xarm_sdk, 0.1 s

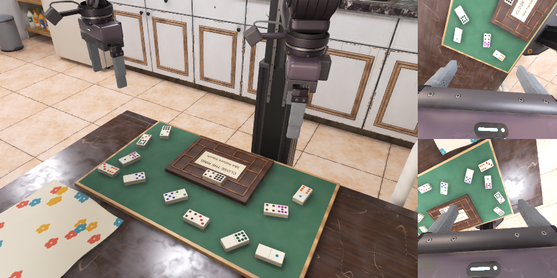R 477 -236 1044, 0 0 -100, -30 -95 0, 110. L 428 191 1044, 0 0 -100, -94 -35 0, 110. Base. Camera 948 323 1354, -69 -42 -58, -52 85 0
right.set_servo_cartesian([476.9, -236.2, 1044.0, -179.8, 0.1, -17.3])
right.set_gripper_position(850)
left.set_servo_cartesian([427.7, 190.5, 1043.7, 179.9, 0.0, -69.4])
left.set_gripper_position(850)
base.move(0.0, 0.0, 0.0)

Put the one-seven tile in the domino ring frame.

right.set_servo_cartesian([477.3, -237.0, 1029.0, -179.9, 0.1, -17.3])
left.set_servo_cartesian([427.3, 190.9, 1028.2, 179.9, 0.0, -69.4])
base.move(0.1, 0.1, 0.0)
